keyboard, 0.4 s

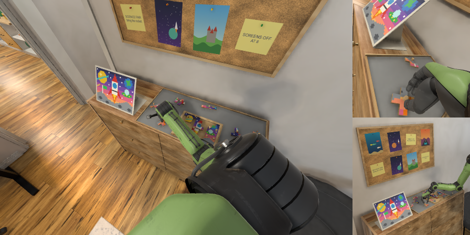R -95 657 504, 0 100 -1, -23 1 97, 18, tips 15 30 124, 24 63 126, 6 63 125, -10 40 66. Base. Head -40 52. Camera 709, 0 79 62, 100 0 0

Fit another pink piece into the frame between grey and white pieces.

> a1 f16 w1 x5 thumb 0 2 0 index 0 -4 0 middle 1 -2 0 ring 0 0 1
